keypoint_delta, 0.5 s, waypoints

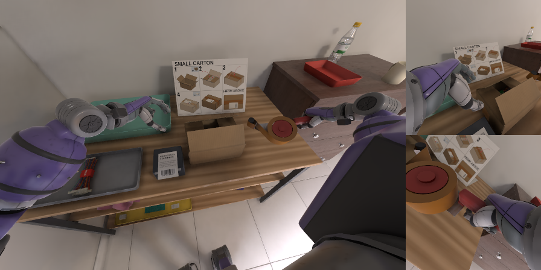R 441 437 403, 0 100 0, -33 0 94, 0, tips 43 67 104, 19 37 84, 4 33 72, -9 29 68. L -136 328 348, 56 81 16, -2 21 -98, 60, tips 15 -9 125, 24 -85 125, 6 -85 125, -10 -40 66. Base. Head -22 50. Camera 566, 0 77 64, 100 0 0

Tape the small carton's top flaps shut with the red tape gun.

R494453503556490547553487545t499504497i499498498m500501497r500501497 L557511519517491490496499515t500507500i500494500m500494500r500500500 B500500500
